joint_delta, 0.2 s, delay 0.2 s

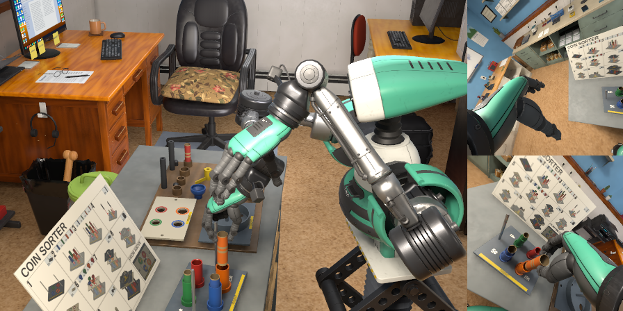R joints 105 17 -90 110 63 -97 101, 442 47 178, -1 0 -100, 98 -18 -1, 20, tips 15 28 124, 24 63 125, 6 62 125, -10 42 56, -22 42 51. L joints 140 64 -81 97 -92 110 -136, 425 331 480, 0 -1 -100, -96 -26 0, 96, tips 15 12 123, 21 -106 124, 4 -106 125, -13 -107 122, -28 -104 102. Torso joints 267. Base. Camera 548 1185 977, -10 -89 -45, -99 11 1

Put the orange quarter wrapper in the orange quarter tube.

R489503492503488507505485t501512497i499495499m500495498r500500500l501499500 B500500500
